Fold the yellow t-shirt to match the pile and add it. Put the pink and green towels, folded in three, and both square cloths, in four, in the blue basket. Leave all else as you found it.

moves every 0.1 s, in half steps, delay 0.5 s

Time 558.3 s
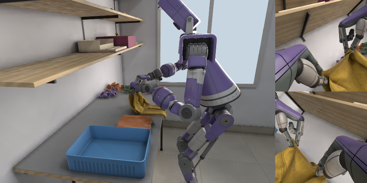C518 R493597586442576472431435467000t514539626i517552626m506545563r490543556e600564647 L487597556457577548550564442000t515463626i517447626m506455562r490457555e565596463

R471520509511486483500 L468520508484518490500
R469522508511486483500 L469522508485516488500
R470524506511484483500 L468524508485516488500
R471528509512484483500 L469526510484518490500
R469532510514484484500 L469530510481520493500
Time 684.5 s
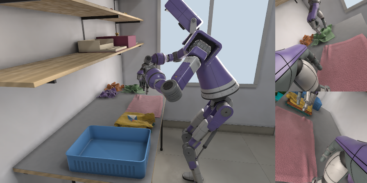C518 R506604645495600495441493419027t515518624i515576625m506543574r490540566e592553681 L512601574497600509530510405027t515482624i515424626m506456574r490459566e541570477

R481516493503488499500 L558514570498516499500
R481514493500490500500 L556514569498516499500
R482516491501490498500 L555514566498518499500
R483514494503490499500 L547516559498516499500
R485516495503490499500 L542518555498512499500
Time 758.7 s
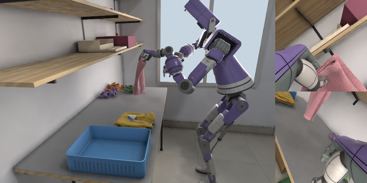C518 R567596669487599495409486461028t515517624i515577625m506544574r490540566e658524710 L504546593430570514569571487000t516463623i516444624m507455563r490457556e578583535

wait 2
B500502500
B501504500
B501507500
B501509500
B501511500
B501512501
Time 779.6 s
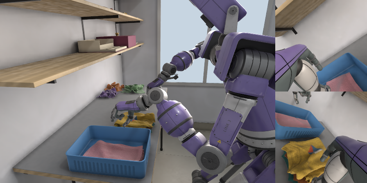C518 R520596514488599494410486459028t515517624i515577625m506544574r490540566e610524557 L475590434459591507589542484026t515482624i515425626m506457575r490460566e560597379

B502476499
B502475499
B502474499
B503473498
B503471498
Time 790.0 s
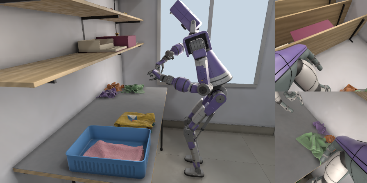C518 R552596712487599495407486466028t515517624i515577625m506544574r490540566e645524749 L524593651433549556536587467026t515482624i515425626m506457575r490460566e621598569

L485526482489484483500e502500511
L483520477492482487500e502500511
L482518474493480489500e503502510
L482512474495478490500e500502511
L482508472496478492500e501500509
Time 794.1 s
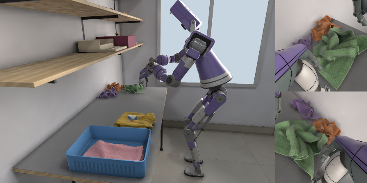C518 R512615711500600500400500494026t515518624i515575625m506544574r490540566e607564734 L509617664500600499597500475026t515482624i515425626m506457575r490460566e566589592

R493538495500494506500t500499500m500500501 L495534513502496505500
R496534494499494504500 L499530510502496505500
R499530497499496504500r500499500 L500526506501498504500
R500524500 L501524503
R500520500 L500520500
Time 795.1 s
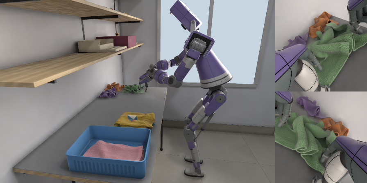C518 R509631709493600499401493488024t515520624i515574625m506543575r490540566e608570729 L508631668493600501598507479025t515481624i516425626m506457575r490460566e571590595

R496506499t501509499i501491499m500500497r500501498 Lt501487498i501513498m500500497r500500498
R496506501t501516497i502485497r500500497 L494506500t502479495i502519495r500500497
R496506501t501516497i502485497m500500497r500500497 L491506501t502479495i502517495m501500497
R496504501t501515496i502484496m500500497r500500497 L493502502t501485496i501513496m501500497r500500497
R498502499t501512497i502486496m500500497r500500497 L496500501t500492498i501508498m500500497r500500497
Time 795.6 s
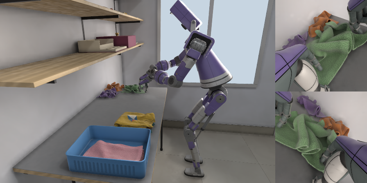C518 R509632709492600499401492488024t515520624i515574625m506543574r490540566e607571729 L508632668493600502598507479023t515480624i515427626m506457574r490460566e571590595

R498502499t501509498i502488497m500500497r500500497 L496500501m500500497
R496502501t500507498m500500497r500501497 L496500501t501491498i502509498m500500497r500500497
R496502501t500508498i501490497m500500497r500501497 L496500501t500490497i501510497m500500497
R494502498t500510497i501489496m500500497r500501497 L495500502t500489497i501511497m500500497r500499497
R494502498m500500497 L493502502t500488496i501512496m500500497
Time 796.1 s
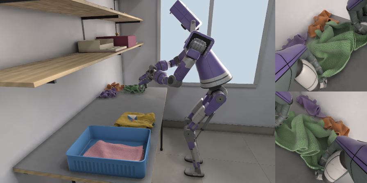C518 R507633709493600499401492488000t516540621i517557622m506543569r490540562e606571728 L507633668493600502598507479000t516462621i516444622m507457569r490460561e570590596

R494502500t501511497i502488496m500501498r500501498 L494502500t501487496i502512496m500499498r500499498
R494502500t501511496m500501498 L494502500t501486495i502513495r500499499
Rt501512496i502487495m500501499r500501499 L494502500m500499499r500499499
R496504499i501486495m500501499 Lt501485495m500499499r500499499
Rr500501500 Lr500499499
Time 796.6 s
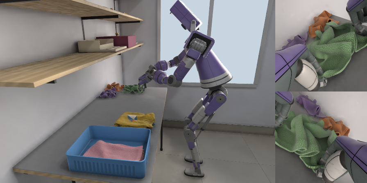C518 R506632709493600499401493488000t516540622i517556623m506543565r490541557e605571727 L505633669493600502598507479000t516463622i516445623m507457565r490459557e570589596

Rt500513495
Rt501514495i502486494 Li503514495
hold
hold
Lt500484495i501515494
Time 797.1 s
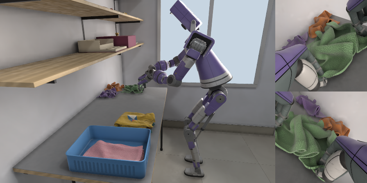C518 R506632708493600498401493488000t516539622i517555624m506545563r490543556e604571727 L505633669493600502598507479000t516462622i516445624m507455563r490457556e569589596

Lt500484494
hold
Lt501483494
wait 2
R500496500 L499496497i503516493
R502488501502500501500 L499488496499502502500
R503482499501502503500 L502482494499504502500
R505478498t501514495i503485494 L505478493
R506474496 L503474491499502502500
R508474496499500502500 L504472489499504502500e494500481
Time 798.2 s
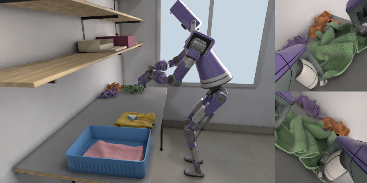C518 R506632708493600498401493488000t516540622i516555624m506545562r490543556e604571727 L505632669493600502598507479000t516462623i516445624m507455563r490457555e569589596

R508470494501502504500t501515494 L504470482501506504500e496502471
R513466492500502506500 L505466474502506507500e499506461
R519458490499502508500 L507460462504506508500
R522456487499504510500 L507456450504506508500
R523450483499504510500 L504450440503506510500e492498427
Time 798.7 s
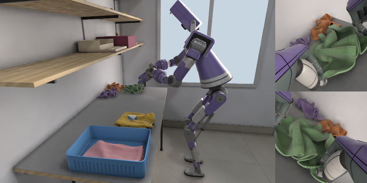C518 R507627708491600499401491489000t516540623i517556624m506545562r490543556e607570729 L505627667491600502597509477000t516462623i516445624m507455563r490457555e569590593

R526450482499502508500 L505448434503506510500e489492424
R523446483499502508500 L502446430503506510500
R524448481499502508500i502484493 L499448432502506507500i503517493
R521450482499502510500 L496450435502508507500
R516452485499502510500 L494452439501506509500
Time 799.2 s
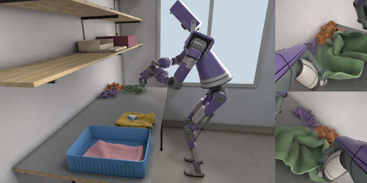C518 R511616705484599499402484492000t517540623i517556624m506545562r490543556e614568733 L507616657485599505595516472000t516462623i516444624m507455563r490457555e568591579

R512452485499504508500 L492452440503504510500
R510452484501504509500e506490508 L487450440503504510500t501483494
R508450484500502511500 L485450440504504508500
R507448486500502511500 L484448437504502508500e496466433
R505448485499502510500 L483446434505502510500t501483493
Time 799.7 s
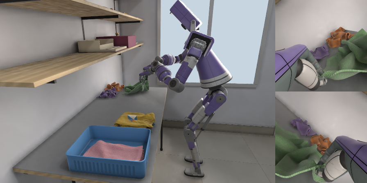C518 R517602701475597499403475494000t517540623i518556624m506545562r490543556e620566736 L506602639477597508591524466000t516461623i516444625m507455563r490457555e568588560

R505448485499504510500 L483448434505504510500i503518492
R506452483499504508500 L484452437503504510500
R505452485500502511500 L484452439503502510500
R503456486500502511500 L486456444503502510500
R505462487500504511500 L488460451505504510500
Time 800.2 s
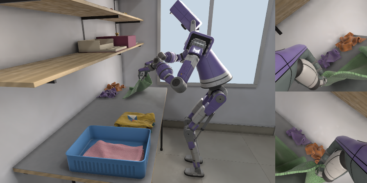C518 R519589696466594499406466497000t517540623i518556624m506545562r490543556e621564737 L503588623469594512587533464000t516461623i516444625m507455563r490457555e568580543

R504468489500504511500 L490468458505504510500
R503476492499502508500 L491474467504502508500
R501484496 L494484481
R501494498499500502500 L498496493501500503500
R500500500
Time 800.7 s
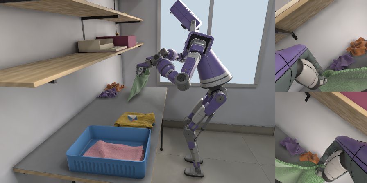C518 R520576692458591500409458499000t517541622i518556624m506545562r490543556e620564737 L498575607461591517583542463000t516460623i516444625m507455563r490457555e572570527

hold
hold
hold
hold
hold
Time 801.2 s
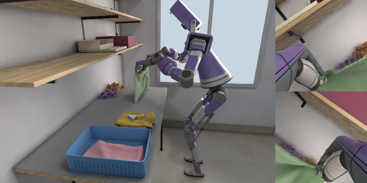C518 R520571691453588500412453501000t517541622i518556624m506545562r490543556e620565736 L497571601457588520580547463000t516460623i516443625m507455563r490457555e574566522

hold
hold
hold
hold
hold
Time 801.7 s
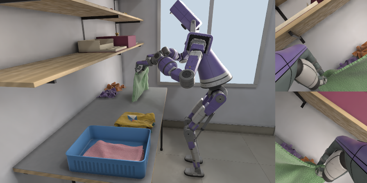C518 R520571691453588500412453501000t517541622i518556624m506545562r490543556e620564736 L497571601457588520580547463000t516460623i516443625m507455563r490457555e574566522

hold
hold
hold
hold
hold
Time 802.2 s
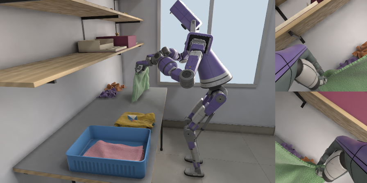C518 R520571691453588500412453501000t517541622i518556624m506545562r490543556e620564736 L497571601457588520580547463000t516460623i516443625m507455563r490457555e574566522

hold
hold
hold
hold
hold
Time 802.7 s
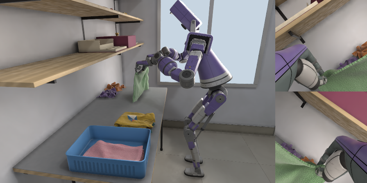C518 R520571691453588500412453501000t517541622i518556624m506545562r490543556e620564736 L497571601457588520580547463000t516460623i516443625m507455563r490457555e574566522

Li503519492
hold
hold
hold
hold
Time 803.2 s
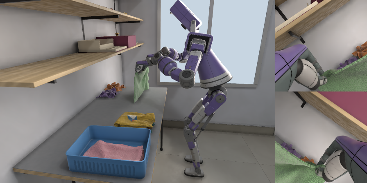C518 R520571691453588500412453501000t517541622i518556624m506545562r490543556e620564736 L497571601457588520580547463000t516460623i516443625m507455563r490457555e574566522

hold
hold
hold
hold
hold
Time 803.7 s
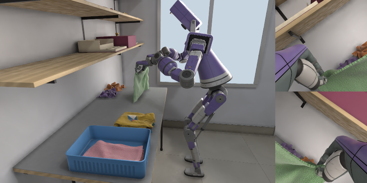C518 R520571691453588500412453501000t517541622i518556624m506545562r490543556e620564736 L497571601457588520580547463000t516460623i516443625m507455563r490457555e574566522

hold
B500503500
B499508501
B498514502
B498519502
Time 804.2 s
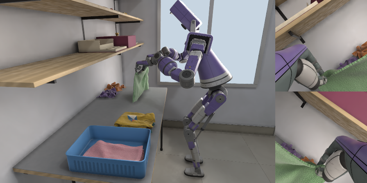C518 R520571691453588500412453501000t517541622i518556624m506545562r490543556e620564736 L497571601457588520580547463000t516460623i516443625m507455563r490457555e574566522

B498523503
B498527503
L500500500 B497530504
B497533504
B496536504
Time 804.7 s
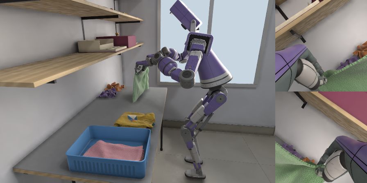C518 R519571687453588500412453500000t517541622i518556624m506545562r490543556e619564731 L496571597457588519580547463000t516460623i516443625m507455563r490457555e574566517

B496537504
B496537504
B496537504
B496536504
B497535505
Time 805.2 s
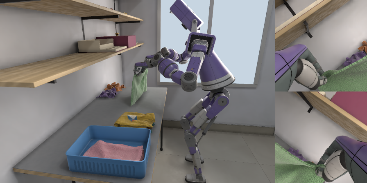C518 R516571672453588500412453499000t517541622i518556624m506545562r490543556e615564719 L494571582457588519581547464000t516460623i516443625m507455563r490457555e573566504

B497533504
B497531504
B497527503
B498523503
B498518502
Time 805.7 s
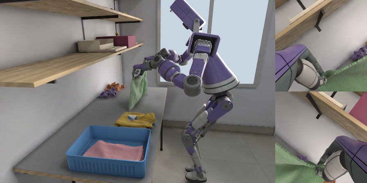C518 R512571648453588499412453498000t517541622i518556624m506545562r490543556e610565695 L492571558456588518581547466000t516460623i516443625m507455563r490457555e571566479

B499514502
B499509501
B500504500
hold
hold
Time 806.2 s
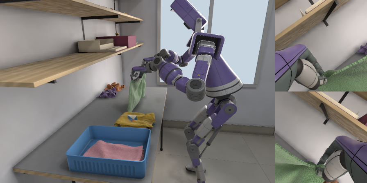C518 R509571632453588498412453497000t517541622i518556624m506545562r490543556e607565681 L490571541456588518582547467000t516460623i516443625m507455563r490457555e571566465

hold
hold
hold
hold
hold
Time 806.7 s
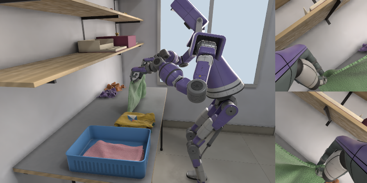C518 R509571629453588498412453497000t517541622i518556624m506545562r490543556e606565679 L489571538456588518582547467000t516460623i516443625m507455563r490457555e571566463

hold
hold
hold
hold
hold
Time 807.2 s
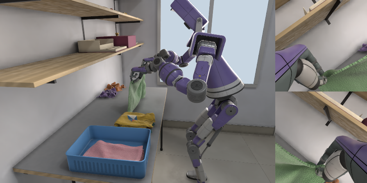C518 R509571629453588498412453497000t517541622i518556624m506545562r490543556e606564679 L489571538456588518582547467000t516460623i516443625m507455563r490457555e571566463

hold
hold
hold
R497498509 L495498507
R491496518 L490498516500502500500
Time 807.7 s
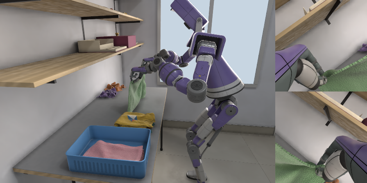C518 R509571629453588498412453497000t517541622i518556624m506545562r490543556e606564679 L489571538456588518582547467000t516460623i516443625m507455563r490457555e571566463

R489496526500502500500 L487496523500504500500
R487496529 L487496525
R487494529 L485496524500502500500
R487494531 L485496524500502500500
R487494529 L486496522500502500500
R489496526500502500500 L488496521500504500500
R493496519 L490498516
R495498513 L494498511
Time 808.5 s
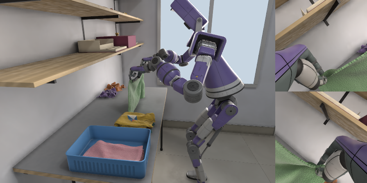C518 R506570634453588499412453497000t517541622i518556624m506545562r490543556e607561681 L487570543457588518581547465000t516460623i516443625m507455563r490457555e565569468

R498504506 L499502504
R500510500 L500510500
R501516498 L500516500
R500520500 L500520500
R500524500 L500524500
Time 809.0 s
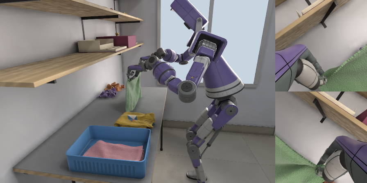C518 R503569641453588499412453498000t517541622i518556624m506545562r490543556e608559683 L483569548457588519580547463000t516460623i516443625m507455563r490457555e561570472

R500526500 L500526500500502500500
R504528499 L504528499
R511528498499500502500 L511528498502500501500
R517526495 L518528496
R523528495501500503500 L523528495501500503500
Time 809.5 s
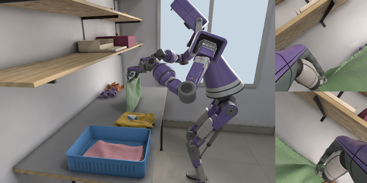C518 R503573641453588499412453498000t517541622i518556624m506545562r490543556e609561682 L483573549457588519580547463000t516460623i516443625m507455563r490457555e563572472

R525530494 L524530494
R525532494 L525532494
R525534494 L525534494
R527540495499500502500 L527538495499500502500
R530542494e536508494 L530542494
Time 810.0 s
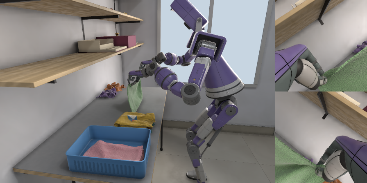C518 R506580641452588499412452498000t517541622i518556624m506545562r490543556e614563681 L486580548457588520580548463000t516460623i516443625m507455563r490457555e569574471

R530540494e532508492 L528540493501500503500
R525536494e529510491 L524534494
R518530496499500502500e523510489 L519530494
R510516497 L511518498
hold
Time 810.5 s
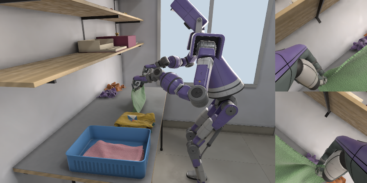C518 R513590639451587499413451498000t517541622i518556624m506545562r490543556e623566679 L493590547456587520579549463000t516460623i516443625m507455563r490457555e579577469

R500500500
hold
hold
B498500500
B489500500
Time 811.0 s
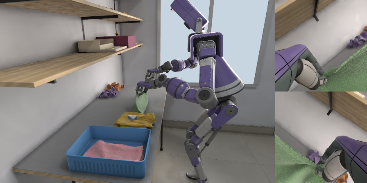C518 R518597638450586499414450498000t517541622i518556624m506545562r490543556e628568677 L498597545455587521579550463000t516460623i516443625m507455563r490457555e586579468

B474500500
B461500500
B457500500
B464500500
B479500500
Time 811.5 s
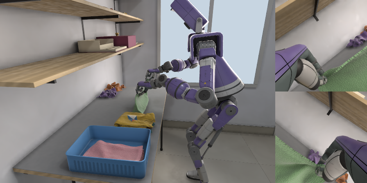C518 R518597638450587499413450498000t517541622i518556624m506545562r490543556e630568677 L498597545455587521579550463000t516460623i516443625m507455563r490457555e588579468

hold
hold
hold
hold
hold
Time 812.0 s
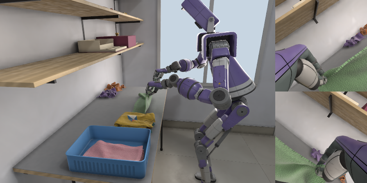C518 R538596634450586499414450498000t517541622i518556624m506545562r490543556e648568673 L518596541454587521578550463000t516460623i516443625m507455563r490457555e605579464

hold
hold
hold
hold
R511514498499500502500 L511514498501500503500
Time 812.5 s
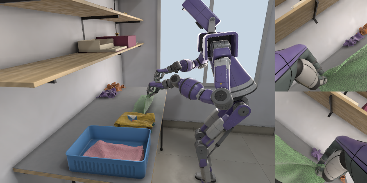C518 R537597634450587499413450498000t517541622i518556624m506545562r490543556e647568673 L517597541455587521579550463000t516460623i516443625m507455563r490457555e605579464

R525530496501500504500 L525530496
R534540495501500504500 L534540493501500504500
R536544494501500504500 L535542491502500505500
R534548493501500504500 L535548491502500505500
R532548492501500504500 L534548493502500505500
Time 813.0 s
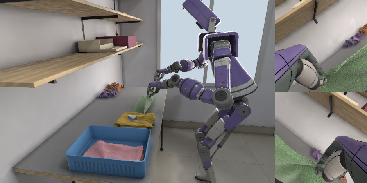C518 R537597634450586499414450498000t517541622i518556624m506545562r490543556e648568673 L517597541455587521578550463000t516460623i516443625m507455563r490457555e606579464

R530544494501500504500 L532544494
R529544496500502506500 L527544495501498503500
R525542494 L524542494502498505500
R525542494501500504500 L525542494502500505500
R523538495501500504500 L524538494502500505500
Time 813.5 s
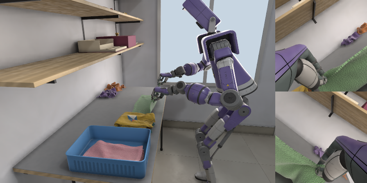C518 R545608632446584499416446498000t517541622i518556624m506545562r490543556e661574665 L526608540451584523576554464000t516460623i516443625m507455563r490457555e622582467

R521536495501500504500 L521536495
R517530495499500504500 L516532497501500503500
R514528497499500504500 L514528497501500503500
R511524498 L512524496501500503500
R511522498501500503500 L511520498501500503500
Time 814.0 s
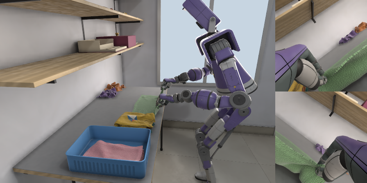C518 R553620631443582499418443498000t517541622i518556624m506545562r490543556e671580652 L533619538448582524574557466000t516460623i516443625m507455563r490457555e636584473

R509518499501500504500 L510518497501500504500
R507514498 L509514499
R504508499 L504510499
hold
hold
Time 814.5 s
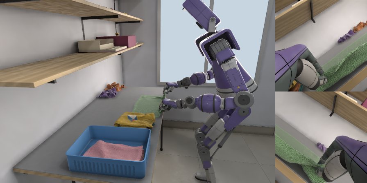C518 R557627630440580499420440499000t517541622i518556624m506545562r490543556e676583641 L537627537446580525573560466000t516460623i516443625m507455563r490457555e642586479

hold
hold
hold
hold
hold
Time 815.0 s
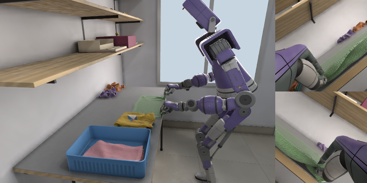C518 R558629630439579499421439498000t517541622i518556624m506545562r490543556e677584638 L538630537444579525572561467000t516460623i516443625m507455563r490457555e644586481

hold
R505504498501500504500 L504504499503500503500
R510508497499500508500 L510508497506500508500
R513510498499500510500 L514510497505500510500
R513510498500500511500 L514510497503500510500
R514512497500500511500 L512510496504500508500
R512512496501500509500 L511510498506500508500
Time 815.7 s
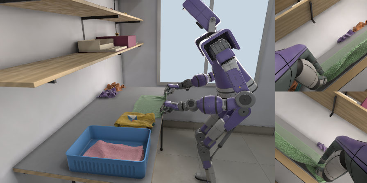C518 R558630630438578499422438498000t517541622i518556624m506545562r490543556e677585636 L538630537444578526571562467000t516460623i516443625m507455563r490457555e645586482

R512510496499500508500e500508451 L512512496506500508500
R513510498499500508500 L513510498504500508500
R509508499500500506500t500513495 L510508497t500489496i502515495m500500502r500501502
R504506499i501485494 L504506499t499500499i500504498m500501507r500501505
R504504499t500508497i501489496m500500502r500499502 L504504499t499507501i500497500m500500507r500501507
